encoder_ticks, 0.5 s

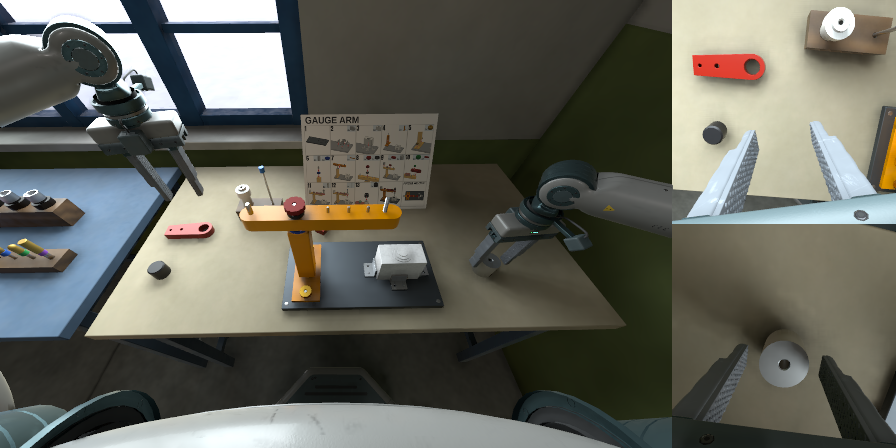R joints 86 76 -96 126 -96 83 -135, 442 -413 43, 0 -1 -100, -9 100 -1, 77. L joints 101 62 -85 115 101 -101 -110, 516 350 220, 0 0 -100, 25 -97 0, 56. Torso joints 653. Base. Head 0 50. Camera 131 0 565, 64 0 -77, 0 -100 0
3029,2917,960,3486,950,2996,516,77,3202,2749,1082,3359,3201,898,791,56,653,0,0,2048,2048,2616

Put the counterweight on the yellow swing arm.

3011,2917,952,3485,930,2976,518,77,3202,2749,1082,3359,3201,898,791,56,653,0,0,2048,2048,2616
